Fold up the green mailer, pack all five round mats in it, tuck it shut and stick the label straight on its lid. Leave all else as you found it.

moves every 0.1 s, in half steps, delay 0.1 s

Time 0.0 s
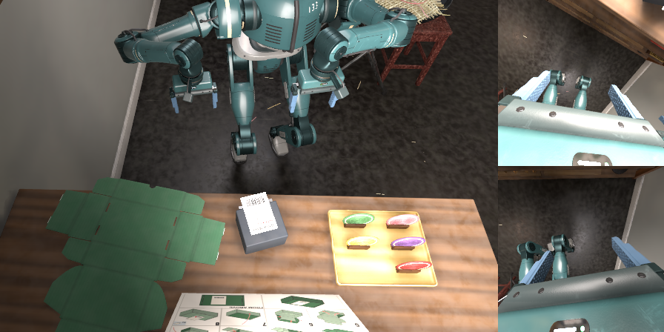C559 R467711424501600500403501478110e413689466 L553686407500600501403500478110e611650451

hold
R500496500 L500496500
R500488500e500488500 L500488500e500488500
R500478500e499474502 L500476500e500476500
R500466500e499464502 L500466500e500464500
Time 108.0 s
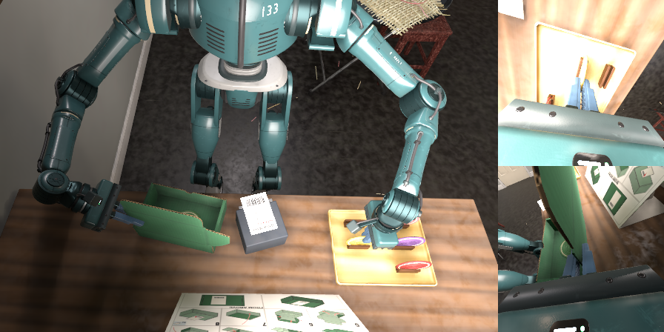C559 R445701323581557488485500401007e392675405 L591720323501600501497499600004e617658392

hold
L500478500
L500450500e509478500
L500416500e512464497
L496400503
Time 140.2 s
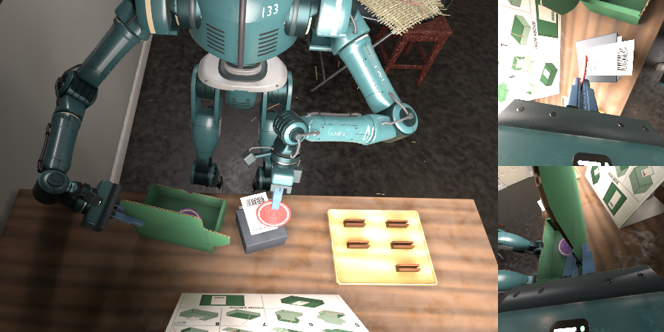C559 R445701323581557488485500401007e392675405 L518697336493587452510549587004e593667377

L396510529481504502500
L397516527481504502500
L397522527481504502500
L400526526481504502500
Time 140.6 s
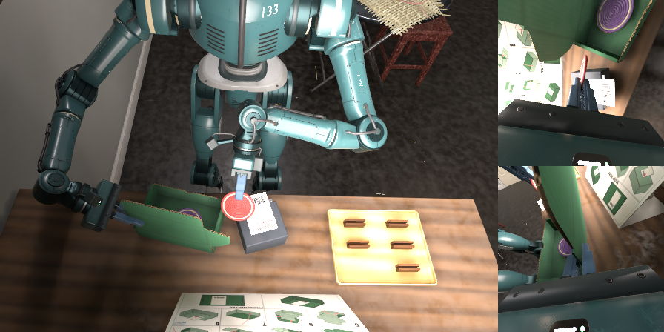C559 R445701323581557488485500401007e392675405 L495700342490579440512561579004e574672373

L398528525481506502500
L400534520481506502500e414514504
L406542513483504503500e421512509
L428556489488504503500
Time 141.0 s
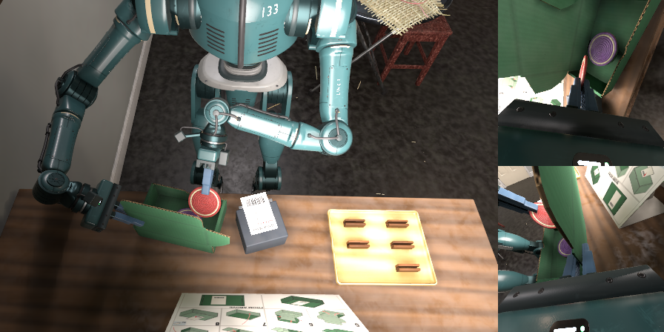C559 R445701323581557488485500401007e392675405 L476706346487571431513570570004e555676374

L453568463
L476560456497502501500
L491542467500500500516
L500520482
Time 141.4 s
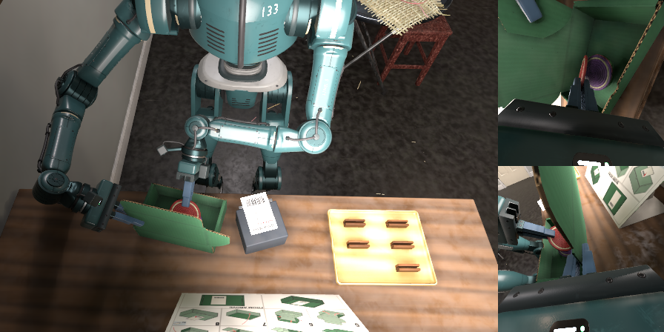C559 R445701323581557488485500401007e392675405 L467719340486568428513574566004e550678376

hold
hold
L500502500503500499500
L502504505515500496500
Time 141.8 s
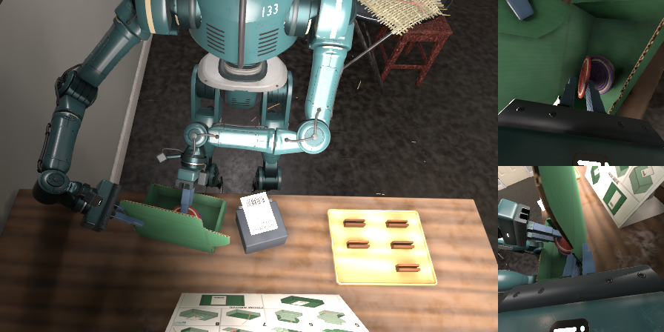C559 R445701323581557488485500401007e392675405 L467720338486569429514573567020e550679376

L502506510529500494500
L504510515534500494500
L504514520536500493500
L504514520536500493500
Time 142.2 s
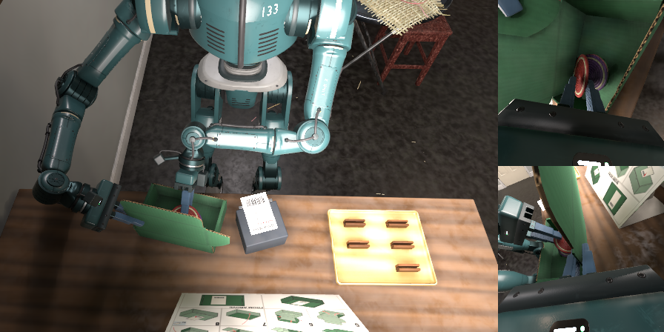C559 R445701323581557488485500401007e392675405 L468723342490584447517554582020e548678376

L503512517536500493500
L504510515536500493500
L503506512534500494500
L501502507521500497500
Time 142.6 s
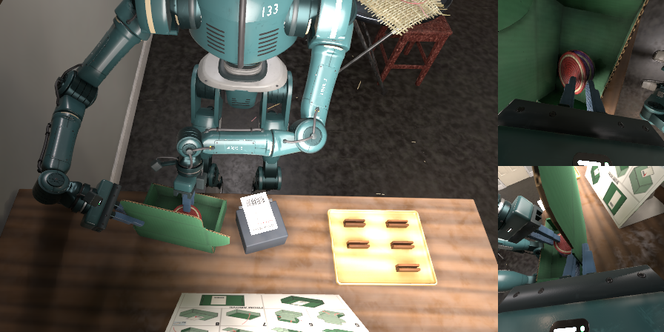C559 R445701323581557488485500401007e392675405 L468725345495596471519530594020e545676376

hold
hold
L506464507
L515430511499500502500
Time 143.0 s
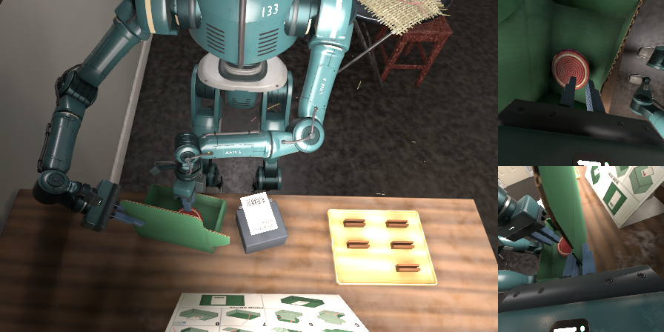C559 R445701323581557488485500401007e392675405 L469724345495597474519526595020e545676375

L538426504503500512500
L562440496507500523480e592500488
L578456488508500530500
L583464483508500535500
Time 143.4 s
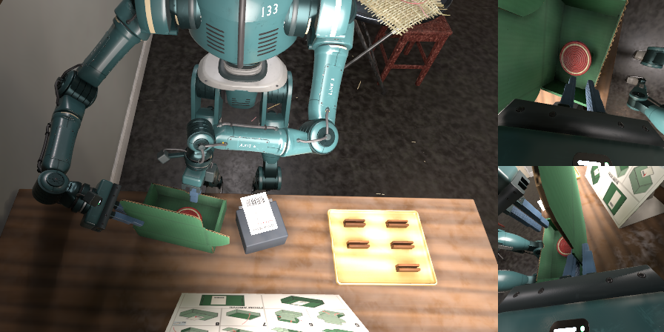C559 R445701323582557488485500401007e392675405 L480708345481595477515526595009e562675373

L583470479509500537500
L582474472509500537500
L575480458507500536500
L566484443507500536500
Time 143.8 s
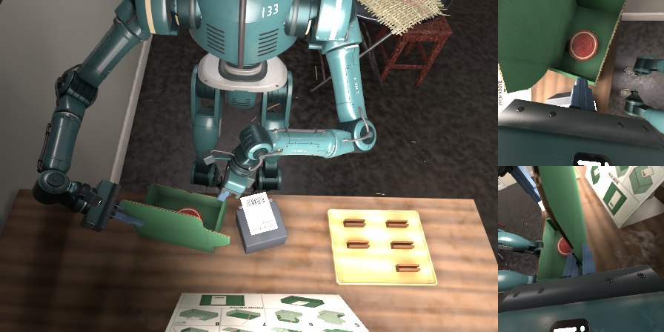C559 R445701323581557488485500401007e392675405 L498702339455588483508523597000e586678380

L554490430509500537500
L542496420509500537500
L526502415507500536500
L508502411507500536500
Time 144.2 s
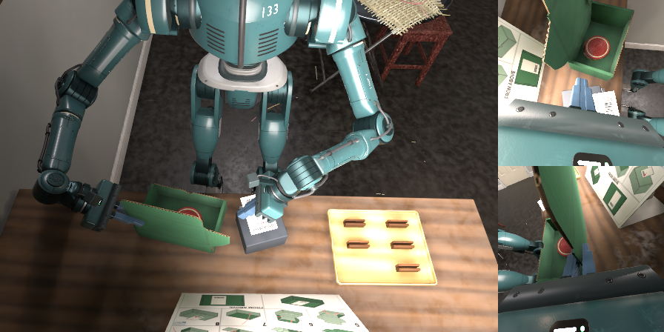C559 R445701323581557488485500401007e392675405 L507701325435575488503518598000e591679384

L490504412507500536500
L473504421506500534500
L451504468504500520500
L439502518501500507500
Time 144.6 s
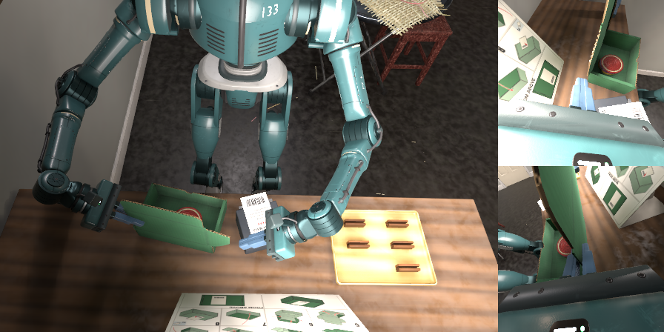C559 R445701323582557488485500401007e392675405 L502702308417556492499513599000e580679379

L459500549
L487500560
L491502562
L477502558
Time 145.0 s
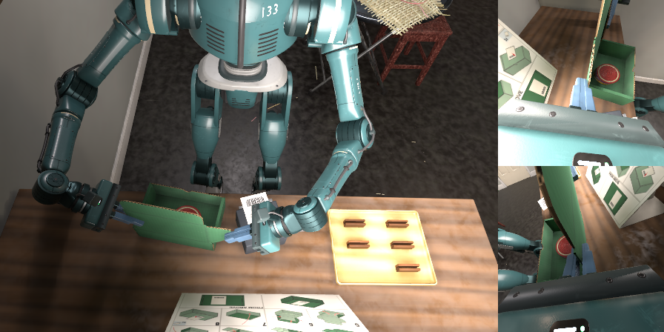C559 R445701323581557489486500401007e392675404 L497702319417555491498513599000e583684385

L459502549
R502500496499502497500 L447502537
L443502522
R503498499 L446502508
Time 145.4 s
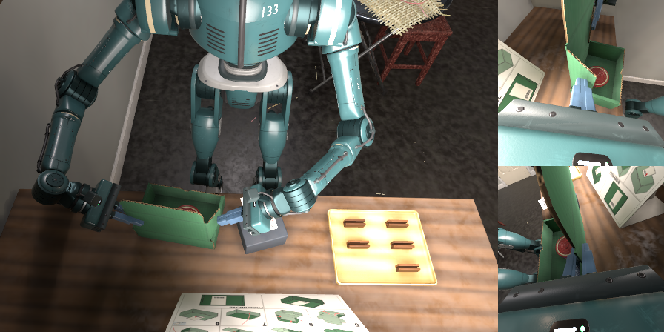C559 R445702323582556489487500401007e393675404 L487702327417555492499513599000e581687386

L450502494
L453500487
L462500482
L474500481
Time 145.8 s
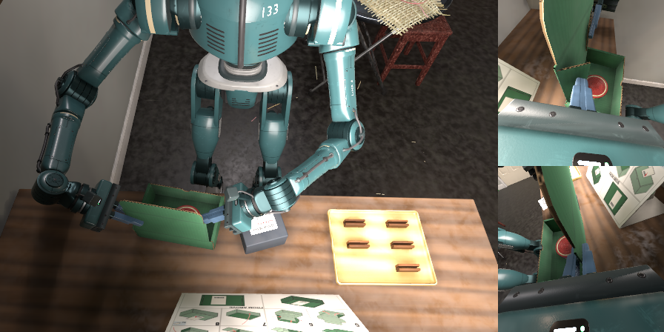C559 R445701323582556488485500401007e392675405 L478702325417556492499513599000e573686383

R504500502500500500500 L486498487
hold
R502500501
hold
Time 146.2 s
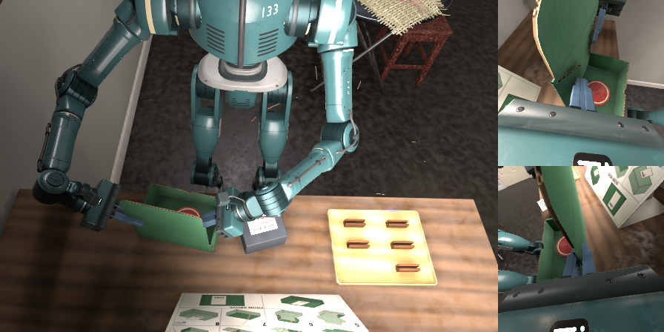C559 R445701323582556487485500401007e392675405 L476702323417556492499513599000e571685382

L503498499
L523486502
L546474506
L558470507
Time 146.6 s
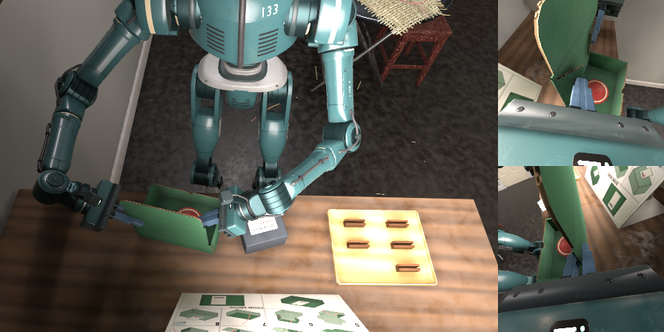C559 R445701323582556487485500401007e392675405 L482698324417555492499513599000e575685382

R501500503497498501500 L559470510499500497500
R500502509488498503500 L555468515490496489500
R503504517475500506500 L550466521482494478500
R505506522468500507500 L543464531477492474500
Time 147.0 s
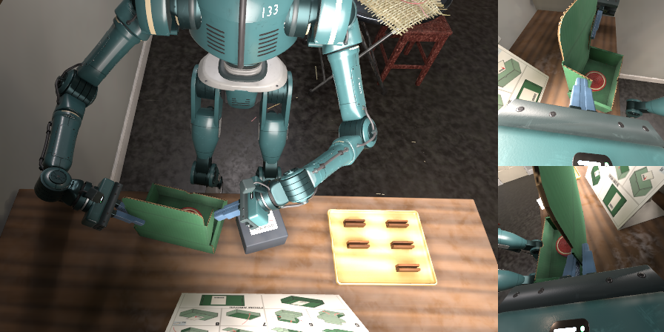C559 R446702325580557482485490402007e390676409 L493692327422561485498520598000e586683384

R506508525464500507500 L532464539477492474500
R504512524464498507500 L520464547477492474500
R507514523464498507500e482502553 L507466552477492474500
R507518523465498508500 L485474551478492472500
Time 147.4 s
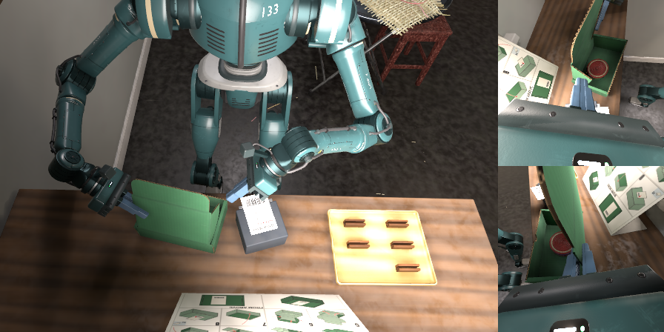C559 R447703330577553464486459410007e386678421 L497684338439572467498540592000e592678384

R507520523465498508500 L465482546478492472500
R505520522465498508500 L450490536476492471500
R506522520467498509500 L443496528475492473500
R507522519469498510500 L440500525477492474500
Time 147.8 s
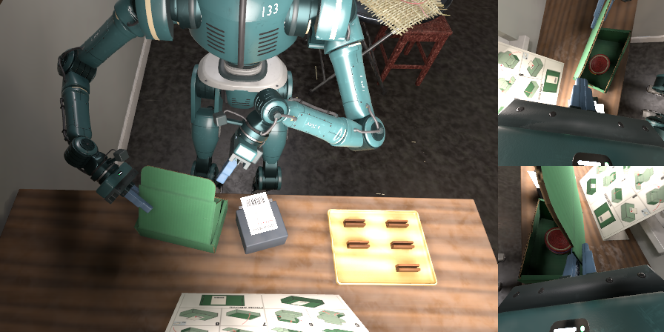C559 R447705334574547452488438422007e384679432 L488682345455575452502554584000e579675376

R507522519472498509500 L440502525477490474500
R505518513478498505500 L440508520477490474500
R505514509486500502500 L440516516477492474500
R504512506492500503500 L444530507476492471500
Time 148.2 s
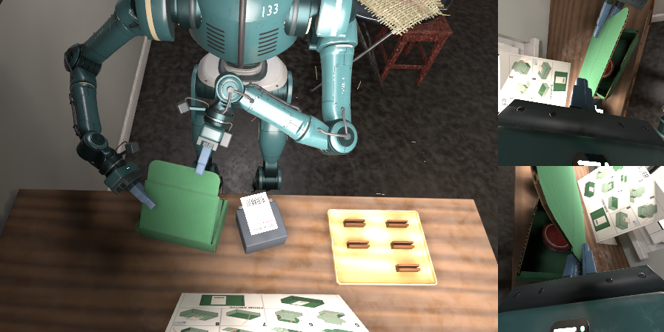C559 R448708337572540443491424435007e386682439 L474684350476572435510569572000e558672371

R503510504495500502500 L453540502479492475500
R501508503497498501500 L475550515487496485500
R501508503499498502500 L497558530
R501508503497500501500 L507558528
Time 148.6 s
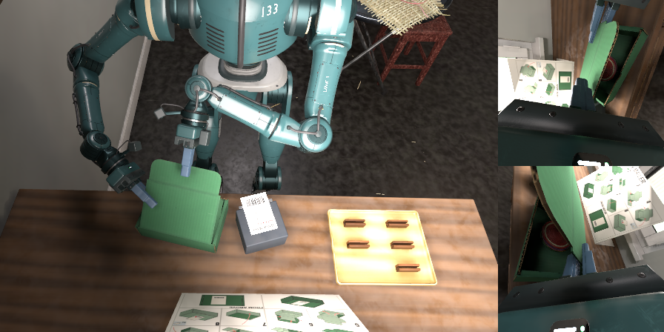C559 R448709337572539442493422438007e386683441 L469695353484568428514574566000e548673373

R502508501497500501500 L505554513500500500500
R501504498498500499500 L502560501
R502502501500500500500 L500566491
R504500506500498500500 L499564484
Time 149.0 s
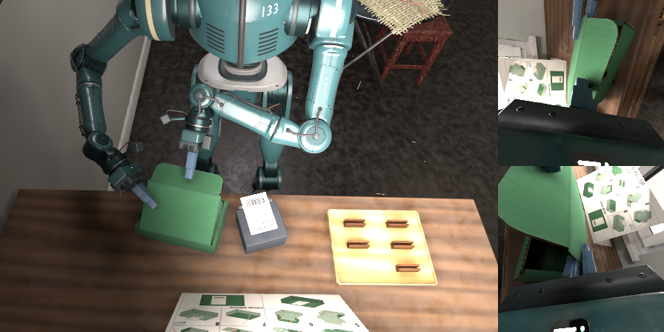C559 R448710337571537440493419442007e388684442 L470706354485567427515574566000e550678375

R504500506500498500500 L497558479e509508504
R505502504498498499500 L495546473
R505502504496498498500 L495538469
R505506509490498502500 L498532475
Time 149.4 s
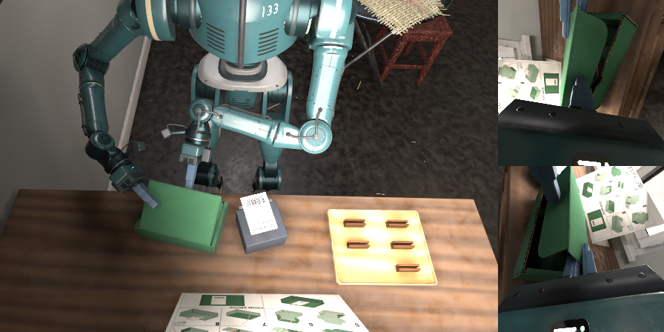C559 R448711337570534437493416447007e389686444 L468714349484567428515574566000e551679376

R507512512480496504500 L501524487
R507516512476496504500 L504518502
R507518512476494504500 L504514511
R506518511478496505500 L503508517
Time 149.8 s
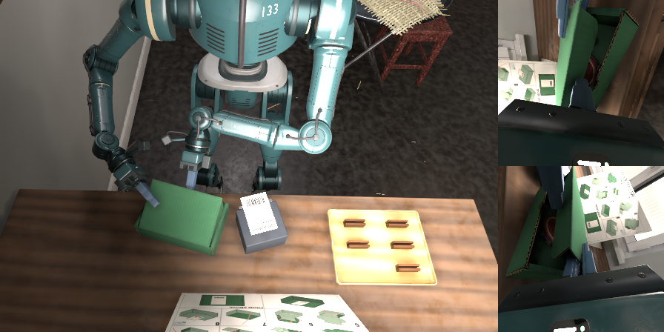C559 R448713339569526432496408461007e396691450 L469718351485568428515573566000e551680377

R505520509480498506500 L503500517
R506516507487498505500 L502496510
R504512506
hold
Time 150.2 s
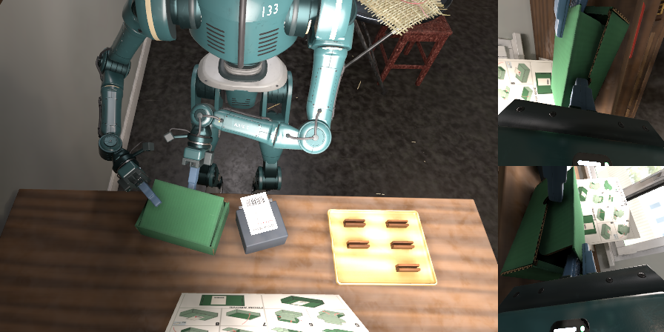C559 R449715340568520429498404471007e401695453 L470719354485568428515573566000e552681378

hold
L507466512
L514438522
L508434506
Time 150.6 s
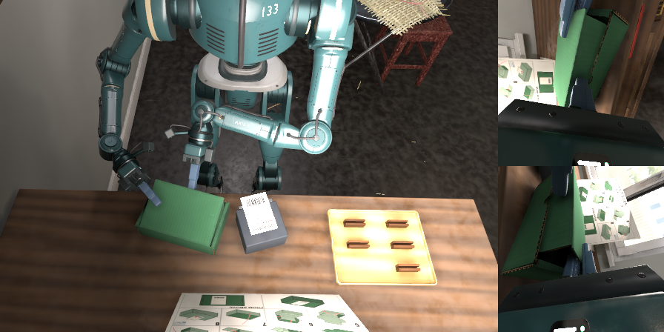C559 R449715340568520430499404471007e401695453 L471710356485568428515574566000e552680377

L499448479
L488480450
R500504500502498501514 L485510433
R500502500502498501507 L490524456
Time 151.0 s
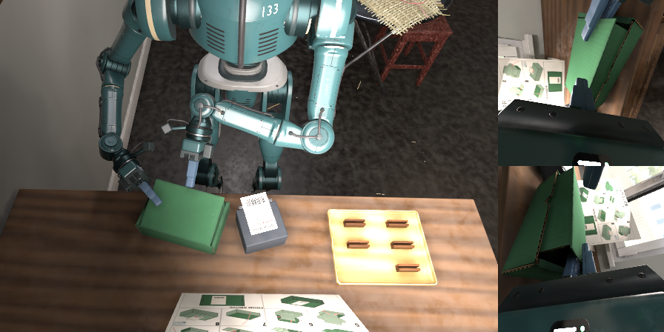C559 R449715340569520430499404471009e401695453 L469707347485568428515573566000e552677375

R500498500 L497520488
L501512503
R496498500
R475498506
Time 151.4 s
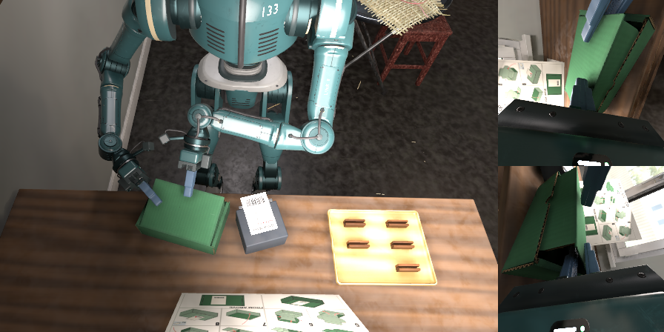C559 R449715340569521431499404470014e400695453 L469710346485568428515574566000e552677375

R450498512
R438500515
R436498514 L499502502
R436496514 L502514505
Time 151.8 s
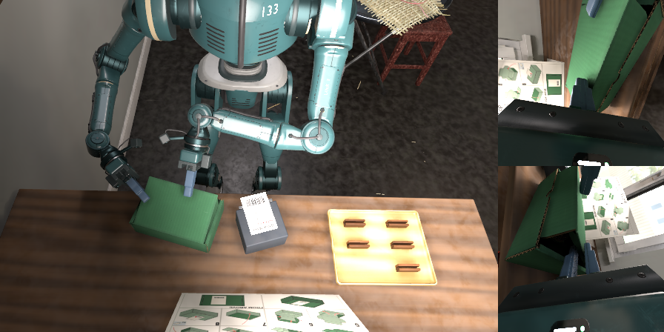C559 R437715343569521431500404470014e399693456 L469710346485568428515574566000e552677375

R441498512e486486511 L502528510e503506504
R465500508 L503534508
R488500503 L503532504
R500500500 L502528501
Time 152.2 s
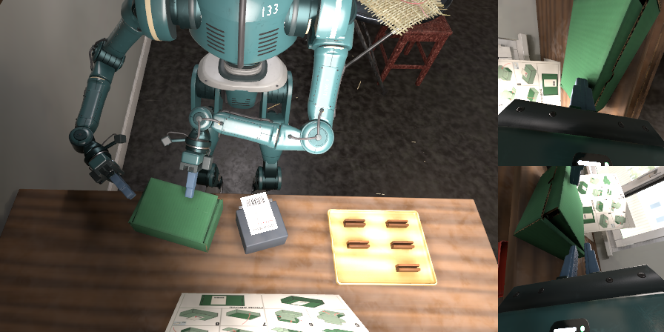C559 R429714345569521431500404471014e397691457 L469716348484568428515574566000e552679376

L500524500
L500514500
L500506500
hold
